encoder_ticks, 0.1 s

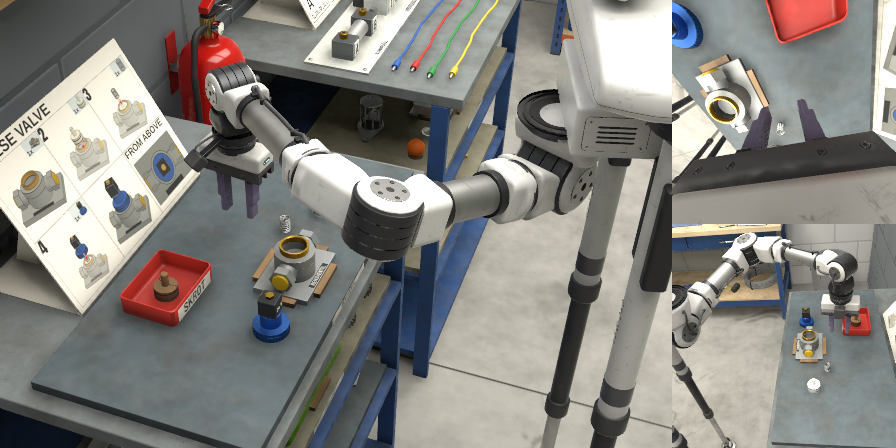R joints -49 103 84 103 -104 -93 -121, 732 -30 1004, 0 0 -100, 92 -40 0, 38. Torso joints 639. Base. Camera 480 1257 1997, 6 -78 -62, -100 -7 0
1487,3220,3007,3219,869,995,670,38,639,0,0,2048

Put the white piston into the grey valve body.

1502,3222,2993,3289,855,1000,584,38,639,0,0,2048
